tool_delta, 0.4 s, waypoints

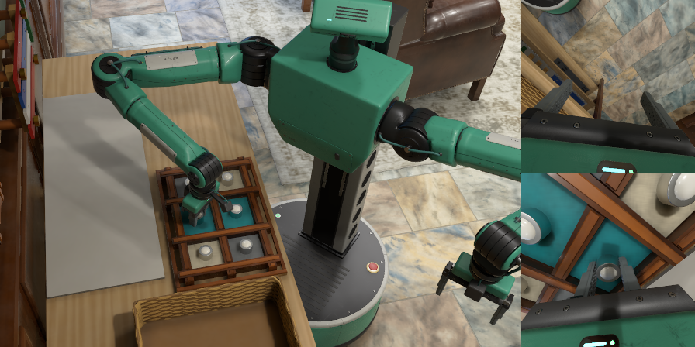R -110 1377 1089, -11 99 6, -52 -1 -86, 35. L 490 1136 688, 0 100 0, 83 0 -56, 110. Base. Camera 2195, 4 74 67, 100 -5 0

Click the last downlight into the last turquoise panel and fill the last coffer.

R500500501499500500512 L500500500500500500500 B500500500
